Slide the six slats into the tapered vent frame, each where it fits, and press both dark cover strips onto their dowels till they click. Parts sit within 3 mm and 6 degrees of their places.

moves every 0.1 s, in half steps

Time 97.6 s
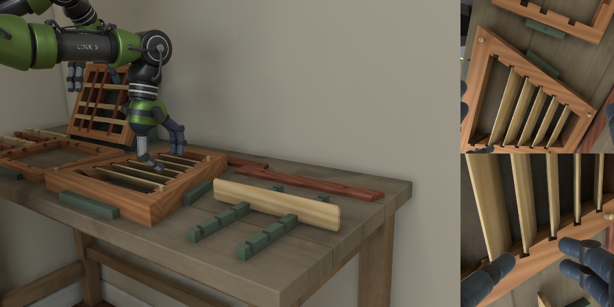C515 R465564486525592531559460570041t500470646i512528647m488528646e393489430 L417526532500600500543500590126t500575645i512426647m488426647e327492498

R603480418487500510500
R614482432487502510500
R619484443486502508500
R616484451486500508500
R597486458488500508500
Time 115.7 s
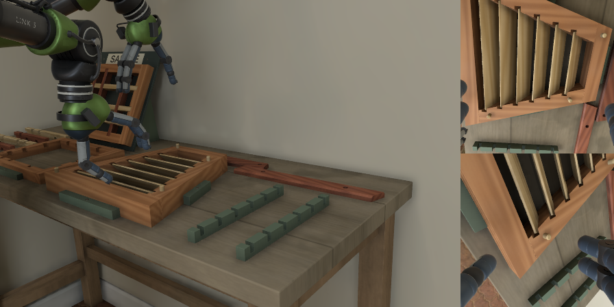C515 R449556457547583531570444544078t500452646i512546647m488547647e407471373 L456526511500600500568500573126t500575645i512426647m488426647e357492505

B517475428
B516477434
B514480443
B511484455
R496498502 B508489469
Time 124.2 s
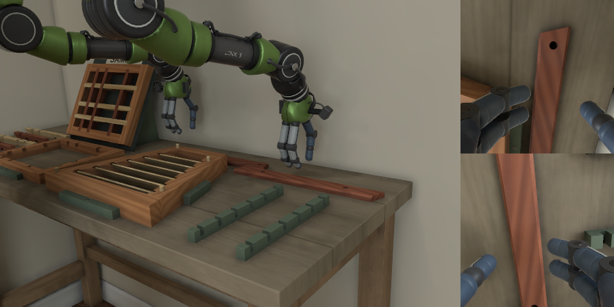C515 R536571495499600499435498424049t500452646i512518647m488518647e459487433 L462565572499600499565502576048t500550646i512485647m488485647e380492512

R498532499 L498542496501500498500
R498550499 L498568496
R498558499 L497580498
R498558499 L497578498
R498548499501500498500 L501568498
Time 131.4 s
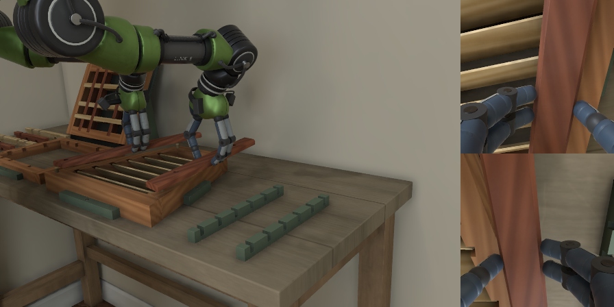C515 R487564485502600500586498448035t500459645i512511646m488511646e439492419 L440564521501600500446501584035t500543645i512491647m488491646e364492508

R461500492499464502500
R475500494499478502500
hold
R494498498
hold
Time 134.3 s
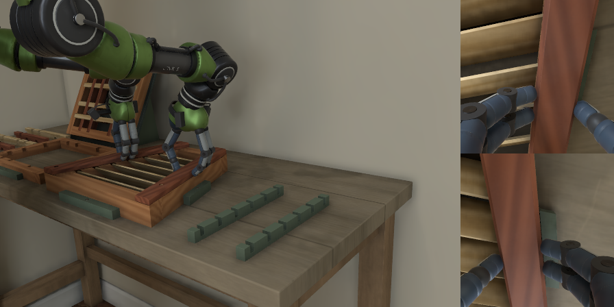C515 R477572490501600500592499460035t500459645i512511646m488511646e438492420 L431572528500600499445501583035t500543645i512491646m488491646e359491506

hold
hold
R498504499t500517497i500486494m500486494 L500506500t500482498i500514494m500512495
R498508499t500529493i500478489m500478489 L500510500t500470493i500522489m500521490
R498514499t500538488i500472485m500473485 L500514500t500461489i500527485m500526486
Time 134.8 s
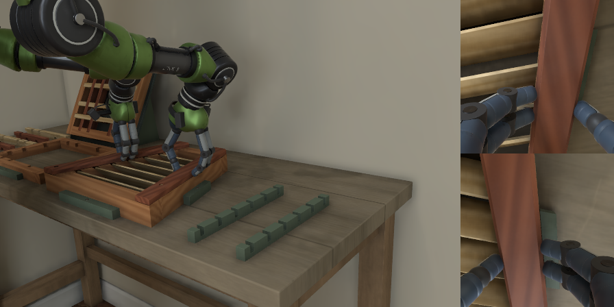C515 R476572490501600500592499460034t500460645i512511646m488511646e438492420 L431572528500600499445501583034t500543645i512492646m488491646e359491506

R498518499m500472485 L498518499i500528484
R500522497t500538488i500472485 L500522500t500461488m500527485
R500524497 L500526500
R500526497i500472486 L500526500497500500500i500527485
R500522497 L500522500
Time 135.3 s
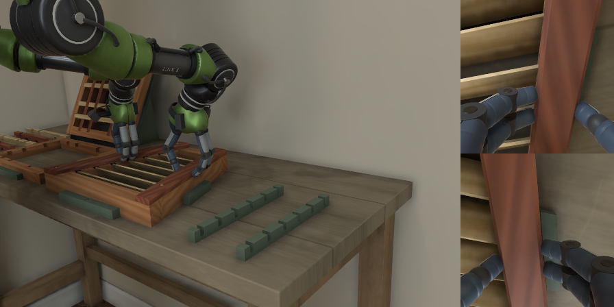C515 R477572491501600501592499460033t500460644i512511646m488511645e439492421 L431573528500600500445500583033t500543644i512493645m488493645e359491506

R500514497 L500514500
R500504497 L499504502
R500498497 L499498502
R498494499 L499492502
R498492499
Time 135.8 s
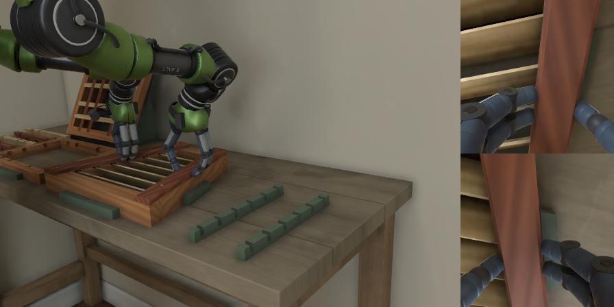C515 R477572491501600501592499460033t500460644i512511646m488511646e438493420 L431572528500600499445501583033t500543644i512492645m488492645e359492506

hold
L500494500
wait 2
R498498499t500520496i500485493m500485493 L498498499t500480497i500515494m500515494
Rt500499500i500499500m500499500 Lt500501500i500501500m500501500
R497486498t500498500i500501500m500501500 L497488498t500502500i500499500m500499500
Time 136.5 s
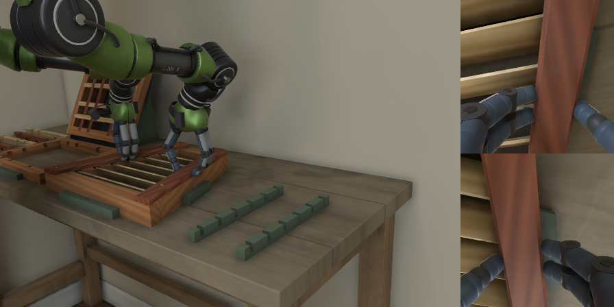C515 R477572491502600500592499460035t500460644i512512647m488512646e438492420 L431572528500600498445502583035t500543644i512491646m488491646e358491506

R498468496t500498500i500502500m500503500 L497470498t500502500i500498500m500498500
R499438492t500497500i500503499m500503499 L491438499t500503500i500497499m500497499
R499410484t500493500i500512500m500512500 L482410497t500507500i500488500m500488500
R500392468t500485501i500528500m500528500 L468392497t500514500i500471500m500471500
R500386456t500479501i500535500m500535500 L455388495t500521501i500465501m500462501
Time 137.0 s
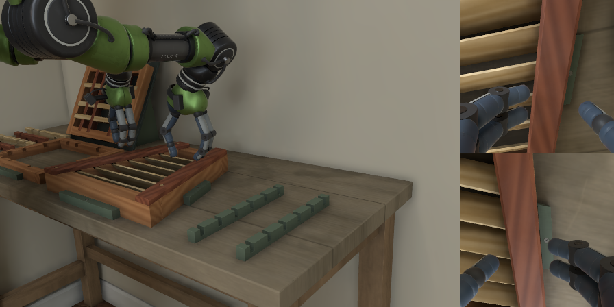C515 R477560489501600501592499461054t500452645i512523647m488523647e436493417 L429560528500600498445502583054t500551644i512480647m488480647e354490506

R500402451t500479501i500535500m500535500 L450402494t500519502i500462500m500463500
R501422457t500485500 L457422494t500514500m500475499
R501452471t500494499 L472452495t500505500m500487499
Rt500501499 Lt500499499
Rt500505500 Lt500495500
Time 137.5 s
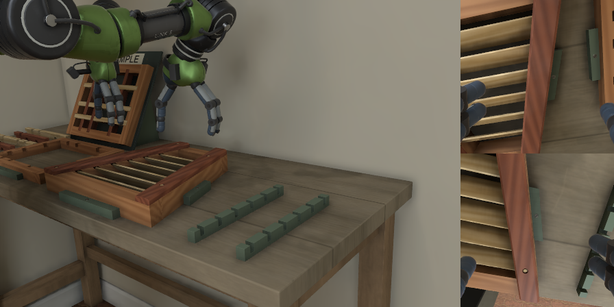C515 R477546482502600501592499460108t500432645i512557647m488557647e432493413 L422546527500600498445502583110t500570645i512443647m488443647e346488505

Rt500506501 Lt500494500
Rt500507501 Lt500493500
Rt500506500 Lt500493500
hold
hold
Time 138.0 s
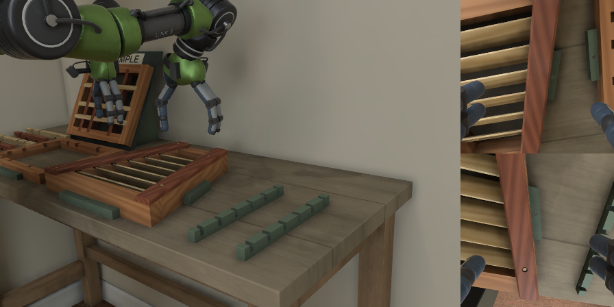C515 R477546482501600500592499460100t500441646i512558647m488558647e432493413 L422546527500600498445501583101t500560645i512442647m488442647e346488505

hold
hold
hold
hold
L498498499
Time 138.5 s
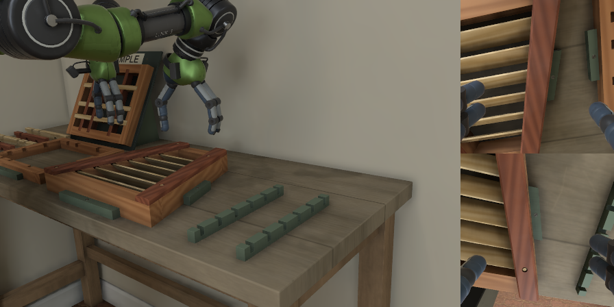C515 R477546482501600500592499460099t500441646i512558647m488558647e432493413 L422546527500600498445501583100t500559645i512442647m488442647e346488505

hold
hold
hold
hold
hold
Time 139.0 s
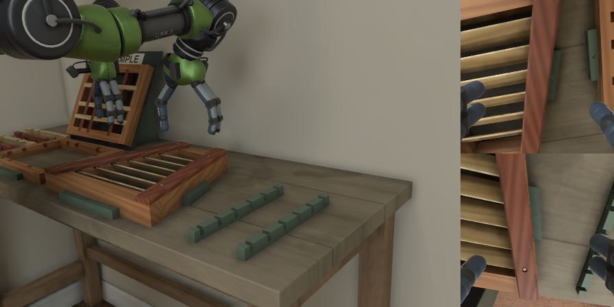C515 R477546482501600500592499460099t500441646i512558647m488558647e432493413 L422546527500600498445501583100t500559645i512442647m488442647e346488505

done
